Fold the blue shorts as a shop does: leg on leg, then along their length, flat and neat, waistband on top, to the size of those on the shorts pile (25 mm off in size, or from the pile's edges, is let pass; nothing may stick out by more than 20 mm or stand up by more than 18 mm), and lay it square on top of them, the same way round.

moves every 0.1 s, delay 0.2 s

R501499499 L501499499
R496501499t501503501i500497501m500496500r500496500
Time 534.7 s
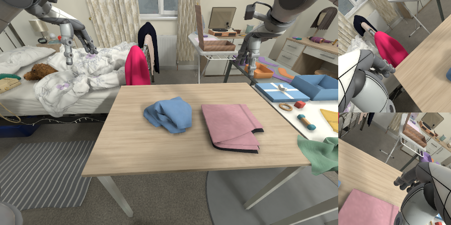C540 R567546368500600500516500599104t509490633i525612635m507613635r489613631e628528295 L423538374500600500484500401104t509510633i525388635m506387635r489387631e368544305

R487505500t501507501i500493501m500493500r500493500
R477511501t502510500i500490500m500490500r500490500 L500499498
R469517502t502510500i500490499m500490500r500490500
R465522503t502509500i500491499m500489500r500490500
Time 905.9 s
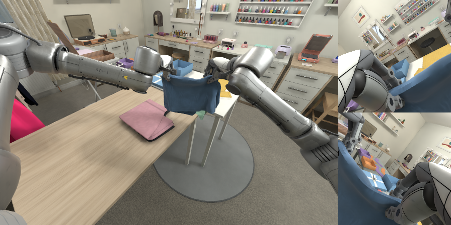C540 R545571395486590541471456585004t517540634i525560636m507561635r489555631e615584301 L500571402513590542473544414004t516464635i529445636m507442635r489444631e403522330

R486499507500506500500t503526489 L488500516500506500500t503471489
R486499507501506499500t503526489 L488500516501506500500t503471488
R486500507501506499500t503526489 L488499516501506500500t503471488
R486499507500506500500t503527489 L488498516500506500500t503471489
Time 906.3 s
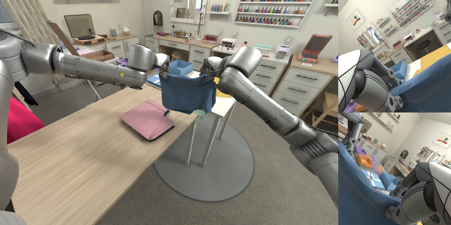C540 R540571398489590542478456587004t517540634i525560636m507561635r489555631e610584305 L496572409516590540467543416004t516464635i529445636m507442635r489444631e400524328

R486499507500506500500t503527489 L488499516500506500500t503471489
R486499507500506500500t503527489 L488499516501506500500t503471489
R486499507501506500500t503527489 L488500516500506500500t503471489
R486499507501506500500t503527489 L489499516500506500500t503471489e502499501
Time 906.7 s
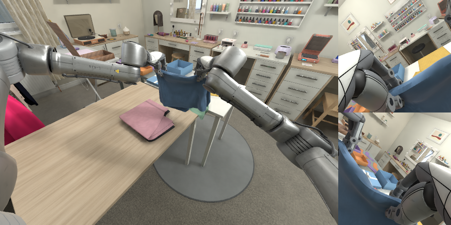C540 R534572401493590543485457589004t517540634i525560636m507561635r489555631e602584309 L491572416519590539460543419004t516464635i529445636m507442635r489445631e397525327

R486500507500506500500t503527489 L489498516501506500500t503471489e504498502
R486499507500506500500t503527489 L489499516501506500500t503471488e505497502
R486499508500505500500t503527489 L489500516500505500500t503471488
R486500508500505500500t503527489 L490499516500505500500t503471489
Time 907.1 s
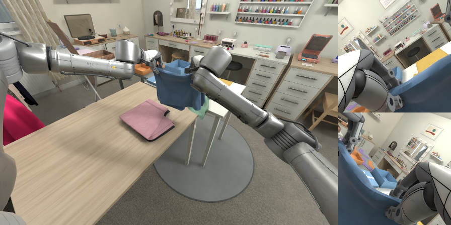C540 R528572405496590543493457590004t517540634i525560636m507561635r489555631e594584313 L486572423523590537453544423004t516464635i529445636m507442635r489445631e397524327

R486499507501506500500t503527489 L490499516500506500500t503471489
R485499507501506500500t503527489 L490499516501506500500t503471489
R485499507500506499500t503527489 L490498516501506500500t503471489
R485499508500506499500t503527489m499492497 L490499516500506500500t503471489
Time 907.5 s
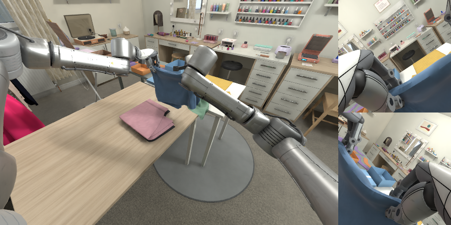C540 R523573409499590544499456590004t517540634i525560636m507561635r489555631e585582316 L482573430526590535448543427004t516464635i529445636m507442635r489445631e399521327

R485499508501506500500t503527489 L489498516500505500500t503471488
R485499508501506500500t503527489 L490498516501505500500t503471488
R485499508500506500500t503527489r500497499e477490506 L490499516501506500500t503471489
R485499508500506500500t503527489e477489506 L489499516500506501500t503471489e525509513
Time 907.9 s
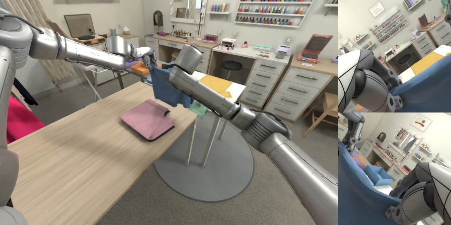C540 R515573413504590544508456590004t517540635i525560636m506561635r489555631e576580319 L477573438529590533441544432004t516464635i529445636m507442635r489445631e407515329

R485499508501506500500t503527489e475490505 L490499516500506501500t503471489e521519514
R484499508501506500500t503527489e474491504 L490500516500506500500t503471489e520526515
R487499506500505500500t503527489 L492500513501505500500t503471489e517527514
R491498504500504500500t503527489 L494499509501503500500t503471489e513525511
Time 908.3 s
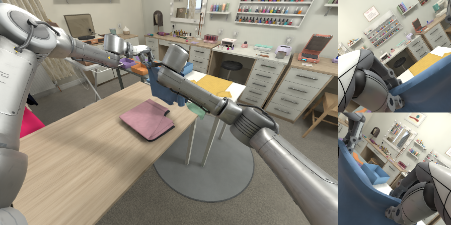C540 R509573417508590543516456589004t517540635i525560636m506561635r489554631e566576322 L473573446532590530435544438004t516464635i529445636m507442635r489445631e416517333

R495498501t503527489 L497498504t503471488e509519509
R499498499501501500500t503527489 L500499499500501500500t503471489
Rt503527489 Lt503471489
Rt503527489 Lt503471489
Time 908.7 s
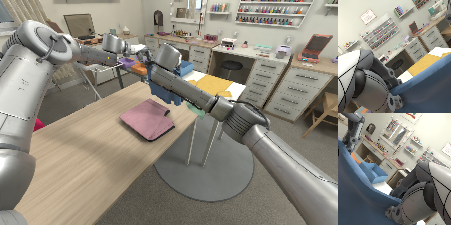C540 R505573419510590542520456588004t517540635i525560636m506561635r489554631e559573322 L471573450533590529433544441004t516464635i529445636m507442635r489445631e420524336

Rt503527489 L500498498t503471489
Rt503527489 Lt503471489
R501498498t503527489 Lt503471489
Rt503527489 Lt503471488
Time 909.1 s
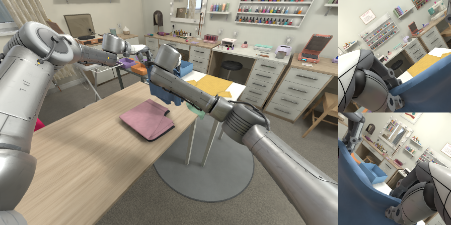C540 R505573419510590543520456588004t517540635i525560636m506561635r489554631e559573322 L471573450534590528432544441004t516464635i529445636m507442635r489445631e421525337

Rt503527489 Lt503471488
Rt503527489 Lt503471489
Rt503527489 Lt503471489
Rt503527489 Lt503471489
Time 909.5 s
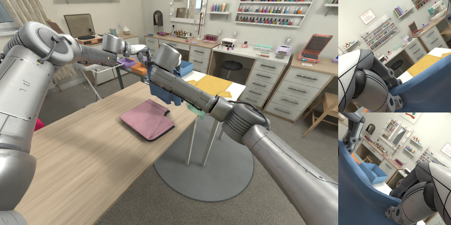C540 R505573419510590543520456588004t517540635i525560636m506561635r489554631e559573322 L471573450534590528432544441004t516464635i529445636m507442635r489445631e421525337

Rt503527489 Lt503471489
Rt503527489 Lt503471489
Rt503527489 Lt503471489
Rt503527489 Lt503471488
R502500500t503527489 L502500499t503471488
R504502502t503527489 L504502501t503471489
R505507503t503527489 L505507503t503471489e510522508
R506511504t503527489 L505511503t503471489e507528508
R503514502t503527489 L502514501t503471489e504527507
R501514499t503527489 L500515498t503471489e501522504
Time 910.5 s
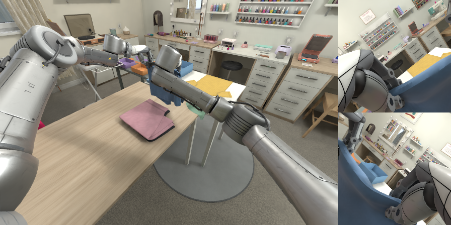C540 R506575421510590543520456588004t517540635i525560636m506561635r489554631e559574322 L472575451534590528432544441004t516464635i529445636m507442635r489445631e422528338

R499514495t503527489 L498515495t503471488e497520502
R498514493t503527489 L497514493501500500500t503471488e494517501
R495513492501500500500t503527489 L495512491501500499500t503471489
R494512490502501500500t503527489 L493511489501500499500t503471489
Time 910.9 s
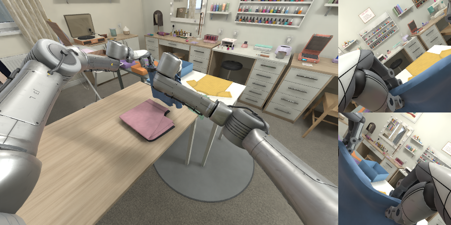C540 R506582421510590543520456588004t517540635i525560636m506561635r489554631e560577321 L472582451533590528432544441004t516464635i529445636m507442635r489445631e420535339

R493509488t503527489 L492510488501500499500t503471489
R493508488502500500500t503527489 L491508487502500499500t503471489
R492508488t503527489 L491508486t503471489
R492508488501500499500t503527489 L491508487501501499500t503471489
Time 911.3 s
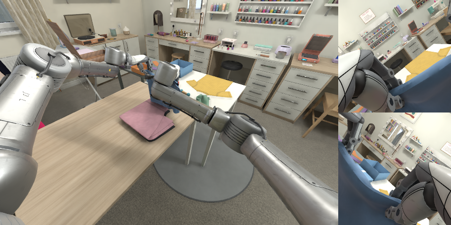C540 R503587418510589545520454587004t517540635i525560636m506561635r489554631e559582320 L469587448534589530433546441004t516464635i529445636m507442635r489445631e413536337

R492508487501500499500t503527489 L492508487501501498500t503471489
R492509488502500500500t503527489 L492509488t503471489
R492510488502500500500t503527489 L492509488501500499500t503471489
R493510488502500499500t503527489 L492510488502500498500t503471489
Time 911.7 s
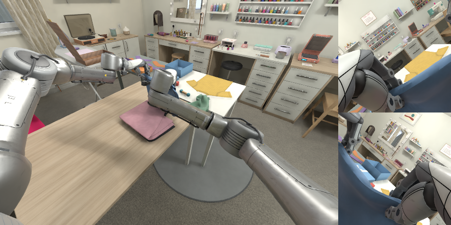C540 R500591413511588546520452586004t517540635i525560636m506561635r489554631e558586318 L465591444536588531434548443004t516464635i529445636m507442635r489445631e405538334

R493510489502501499500t503527489 L492510488502500498500t503471489
R493510489502501499500t503527489e497506497 L492511489502500498500t503471489
R493511489502500500500t503527489 L492510489t503471489
R493511489503500500500t503527489 L493511489501500498500t503471489
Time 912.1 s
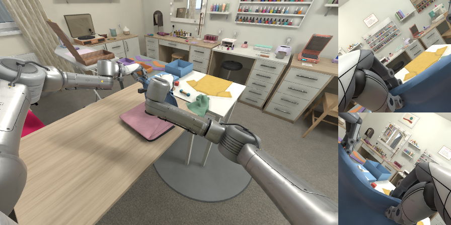C540 R496596409512586549519449584004t517540635i525560636m506561635r489554631e557591316 L462596440538586533435551443004t516464635i529445636m507442635r489445631e397542330

R493511489t503527489 L493510489502500498500t503471489
R493510489502500499500t503527489 L493511489502500498500t503471489
R493511489502500499500t503527489 L493511489502501498500t503471489
R493511489503500499500t503527489 L493511489502501498500t503471489
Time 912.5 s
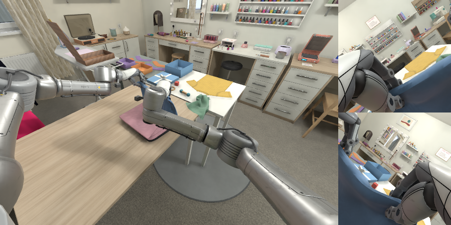C540 R493601405512584552519446582004t517540635i525560636m506561635r489554631e557594315 L458601436540584535436554444004t516464635i529445636m507442635r489445631e391548327

R493511490503500500500t503527489 L493511490502500498500t503471489
R493511490502500500500t503527489 L493511490502500498500t503471489
R493511490502500500500t503527489 L493511489502500498500t503471489
R493511489503500499500t503527489 L493511489502500498500t503471489
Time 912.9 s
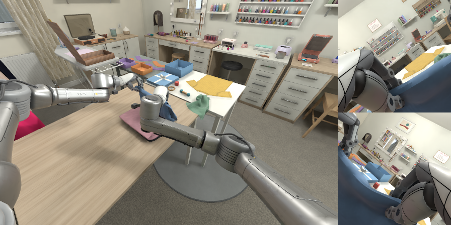C540 R490606402513582555519443580004t517540635i525560636m506561635r489554631e555598313 L455606432543582537438557446004t516464635i529445636m507442636r489445631e386554323

R495510491t503527489 L494509491t503471489m499509496
R497507493t503527489e498502498 L496507493501500499500t503471489
R499503496501500500500t503527489e499499500 L499503496t503471489
Rt503527489 Lt503471489
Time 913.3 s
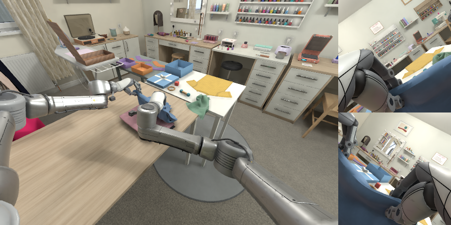C540 R487611398514580558518440578004t517540635i525560636m506561635r489554631e554602310 L452611428545580539439559447004t516464635i529445636m507442636r489445631e382560320

Rt503527489 Lt503471489
Rt503527489 Lt503471489
Rt503527489 Lt503471489
Rt503527489 Lt503471489
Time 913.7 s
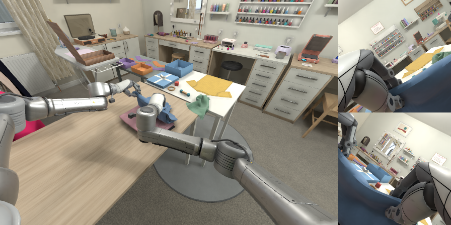C540 R486612398514580559518440578004t517540635i525560636m506561635r489554631e554602310 L452612428545580539440560447004t516464635i529445636m507442636r489445631e381561319

Rt503527489 L501498498t503471489
Rt503527489 Lt503471489
Rt503527489 L501498498t503471489
Rt503527489 Lt503471489
Rt503527489 Lt503471489
Rt503527489 Lt503471489
R501499498t503527489 L501499498t503471489
R500502496501500500500t503527489 L499501496501500499500t503471489
R498505494502500500500t503527489 L497504494t503471489
R495508492503500500500t503527489 L495508492502500498500t503471489
R493509490503500499500t503527489 L494510491502500498500t503471489
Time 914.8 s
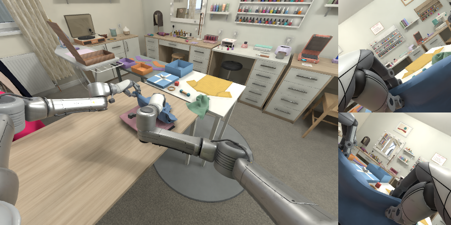C540 R486613397514580559518440578004t517540635i525560636m506561635r489554631e554602310 L451612427546580540440561448004t516464635i529445636m507442636r489445631e381562318

R493511490503500499500t503527489 L493511490502500497500t503471489
R493510490503500499500t503527489 L493510490502501497500t503471489
R494510490503500500500t503527489 L493510489502501498500t503471489
R494510489503500500500t503527489e495502498 L493510490502500498500t503471489
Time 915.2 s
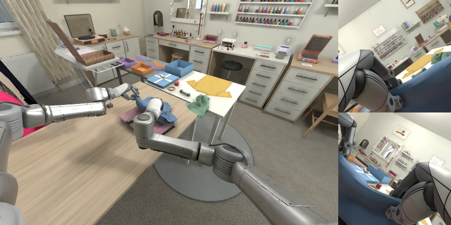C540 R483617394514577562517436575004t517540635i525560636m506561635r489554631e553605308 L449616424548577542442564449004t516464635i529445636m507442636r489445631e378567315

R493510489503500499500t503527489e496497502 L493510489502500498500t503471489
R493509490503500499500t503527489e496493504 L493510489502500498500t503471489
R493509490t503527489e496492505 L492509489502500497500t503471489
R493509489503500500500t503527489e495491505 L493509489502500497500t503471489
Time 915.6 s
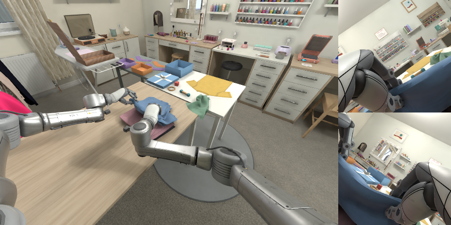C540 R480621390515574565517433572004t517540635i525560636m506561636r489554631e551607307 L446621421551574543444567451004t516464635i529445636m507442636r489445631e376572311

R493509489503500499500t503527489e494492505 L493509489503500498500t504470489i492517493m499510496
R493508489503500499500t503527489e492492505 L493508489503500498500t504470489
R492508489502500500500t503527489e491492504 L492508489502500498500t504470488
R492508489502500500500t503527489e489491504 L492508489502500498500t504469488m499510495
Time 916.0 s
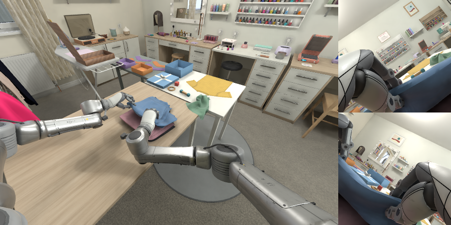C540 R477626386516571569516429569004t517540635i525560636m506561636r489554631e550603309 L442626417553571546446570453004t516463635i529445636m507442636r489445631e373577307

R492508489502500499500t503527489e489491503 L492508489502500498500t504469488
R492508488502500499500t503527489e489495501 L492508488502501498500t504469488
R492507488502500500500t503527489e488500498 L492507488501501498500t504469488
R492507488502500500500t503527489e487504496 L491507488501500498500t504469488
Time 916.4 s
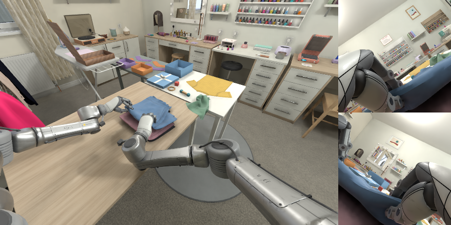C540 R473630382516568571515427566004t517540635i525560636m506561635r489554631e547600311 L439629413555568548449573455004t516464635i529446636m507442636r489445631e371581303

R491507488502500500500t503527489 L492506488502500498500t504469488
R492506489502500500500t503527489 L492506489t504469488
R494504491502500500500t503527489 L494504491501500499500t504469488
R497502494t503527489 L496503493t504469488
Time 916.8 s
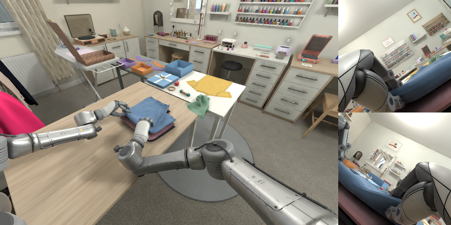C540 R470633378517566573515425564004t517540635i525560636m506561635r489554631e543601309 L435633408557565549451576457004t516464635i529446636m507442636r489445631e369583299

R498501496t503527489 Lt504469488
Rt503527489 Lt504469488
Rt503527489 Lt504469488
Rt503527489 Lt504469488
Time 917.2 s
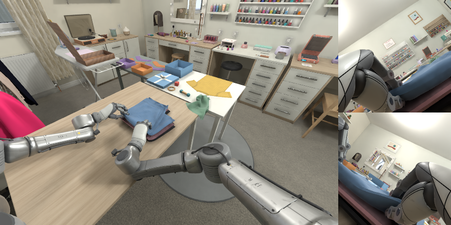C540 R468635376517564575515424563004t517540635i525560636m506561635r489555631e541602308 L433634406558564550452577458004t516464635i529446636m507442636r489445631e368584297

R501498499t503527489 Lt504469488
R500496498t503527489 L500498498t504469488
R500495498t503527489 L500496498t504469488
R499495497t503527489 L499496497t504469488
R500496497t503527489 L499496497t504469488
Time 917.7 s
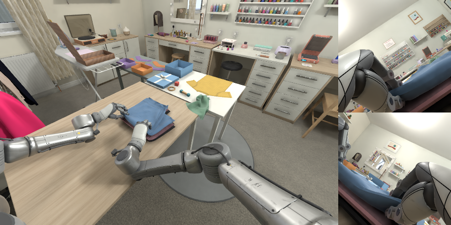C540 R468634376517565574515424563004t517540635i525560636m506561635r489555631e540602308 L433634406558564550452577458004t516464635i529446636m507442636r489445631e368584297

R500497497t503527489 L500496497t504469488
R500497498t503527489 L500497497t504469488
Rt503527489 L500498498t504469488
Rt503527489 Lt504469488
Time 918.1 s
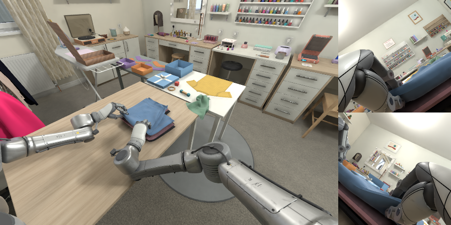C540 R467633375517565574515424563004t517540635i525560636m506561635r489554631e541602308 L433633405558564550451576458004t516464635i529446636m507442636r489445631e368583296

Rt503527489 Lt504469488
Rt503527489 Lt504469488
Rt503527489 Lt504469488
Rt503527489 Lt504469488
Rt503525490i497483493 Lt504470489i492515494m499509496r500502499
Rt501514494i499492496m500498498r499504500 Lt502481493i495506497m499501497r500496500
Rt499498498i500505499m500506499r499512500 Lt500497498i498492500m500492499r500492499
Rt499491500i500510499m500509500r500516501 Lt499505499i500486500m500488499r500487500
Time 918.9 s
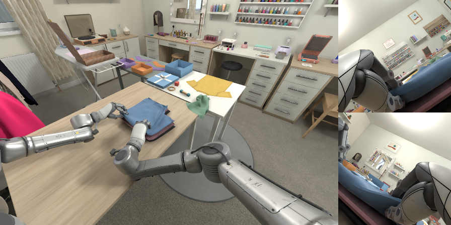C540 R467633375517565574515424563004t517540635i525560636m506561635r489554631e540602308 L433633405558565550451576458004t516464635i529446636m507442636r489445631e367583296

Rt498490500i500511499m500509500r500513500 Lt499507500i499483500m500489500r500489500
Rt498491501r500506500 Lt499507500i498489498r500492501
R501499499t499497500i500502500m500501500 Li499498499m500498500r500497500
Lt500501500
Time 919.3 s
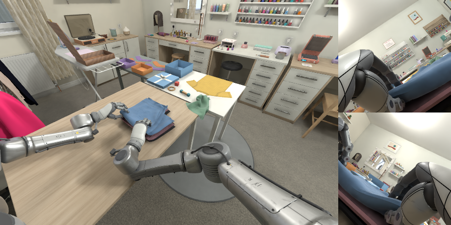C540 R467633375517565574515424563020t516533634i525569635m506570635r489570632e540602308 L432633405558564550451576458021t516468634i526431636m507431635r489432631e368583296

Rt500502500 Lt500499500i500503500m500501500
hold
Rt500501500 L501498498
Lt500499500
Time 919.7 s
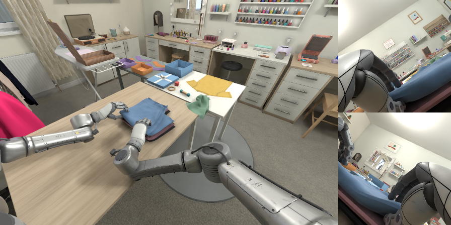C540 R467633375517565574515424563024t515530634i525571635m506571635r488571631e540602308 L432633405558564550451576458025t515470634i525429635m506429635r489429631e368583296

R500498498 L500498498
R499498497 L499498497
R498499495 L498499495
R497499494 L497499494
R495499493 L496498493
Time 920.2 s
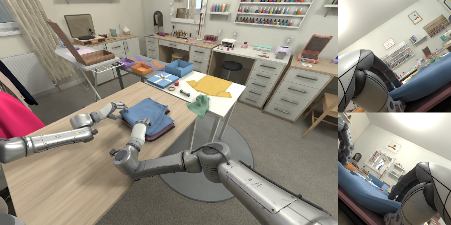C540 R467633375517565574515424563024t515530634i525571635m506571635r488571631e540602308 L432633405558565550451576458024t515470634i525430635m506429635r489429631e367582296

R494499491 L494498491
R493499490 L493499490
R493498489 L493499489e496495496
R492499489 L493498489
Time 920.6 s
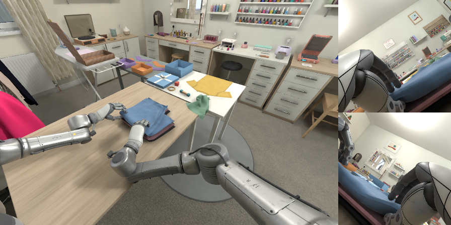C540 R465633372517565574515424563024t515530634i525571635m506571635r488571631e538603307 L430633402558565550451576458024t515470634i525430635m506429635r489429631e365581293

R493499490 L493498489
R494499491 L493499491
R495499492 L495499492
R496499494 L497499494
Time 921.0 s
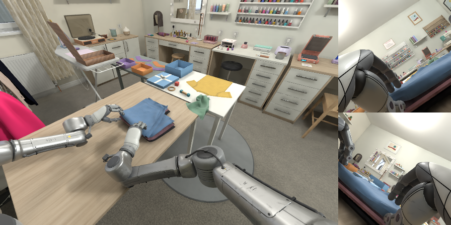C540 R461633368517565574515424563024t515530634i525571635m506571635r488571631e535604306 L427633398558564550451576458024t515470634i525430635m506429635r489429631e363579290

hold
L500498498
R501499499
hold
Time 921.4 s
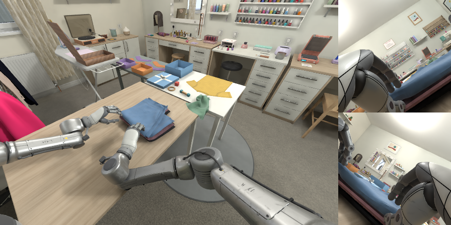C540 R459633366517565574515424563024t515530634i525571635m506571635r488571631e534604305 L425633396558564550451576458024t515470634i525430635m506429635r489429631e362578289

R500497498e497496502 L500498498
R498494497498500500500 L498495495499500501500
R497490495496501501500 L496490494497500504500
R497486495492502502500 L496484494494500507500
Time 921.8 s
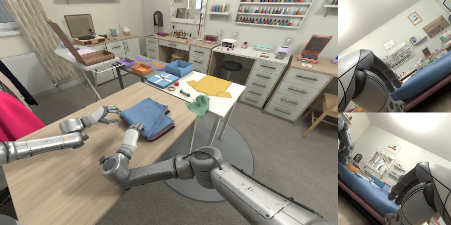C540 R459632366517565574515424563024t515530634i525571635m506571635r488571631e534604305 L425633396558565550451576458024t515470634i525430635m506429635r489429631e362578289

R498483497489502504500e498486508 L498481495492500509500
R500482500487502505500e500479513 L500482498491501510500
R501482502486502505500e500478513 L502483501490501510500
R502484503486503505500e500479511 L503484503489501510500
